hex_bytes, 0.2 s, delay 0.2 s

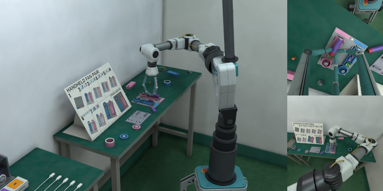R 54 1061 2174, 1 100 0, -48 0 -88, 14, tips 0 -18 200, 8 8 197, -8 8 198. Base. Camera 1097, 0 44 90, 100 0 0

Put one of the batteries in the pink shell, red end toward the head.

7F8805839800800800FFF800800800800800800800800800800800800
